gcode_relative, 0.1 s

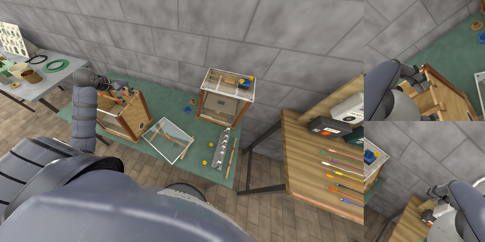R 496 -356 1382, 0 0 -100, 100 0 0, 96, tips 15 -12 123, 21 106 124, 4 106 125, -13 107 122, -28 104 102. L 442 457 1060, 1 -1 -100, -100 -5 -1, 42, tips 15 -18 125, 24 -75 126, 7 -76 126, -10 -41 65, -22 -39 59. Base. Head 21 56. Camera 116 25 1527, 52 20 -83, 36 -93 0

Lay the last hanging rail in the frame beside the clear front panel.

T2 G91 G1 X1.6 Y-22.0 Z-4.9 A0.0 B0.0 C0.0 S42.6
